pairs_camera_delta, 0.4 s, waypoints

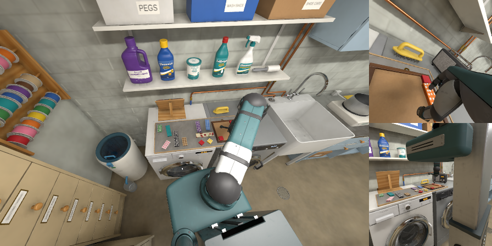R 398 45 1078, 3 43 90, 55 -76 35, 31, tips 15 15 124, 15 78 125, 6 44 75. Base. Camera 958, 0 -61 -79

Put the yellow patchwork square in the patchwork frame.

position x=-54 y=+22 z=-16 rotation rx=-8.7 ry=-2.0 rz=-22.6 grip=+1 thumb thumb_x=+0 thumb_y=+0 thumb_z=+0 index index_x=+0 index_y=+0 index_z=+0 middle middle_x=+0 middle_y=+0 middle_z=+0 | base forward=+0 left=+0 turn_left=+0.0
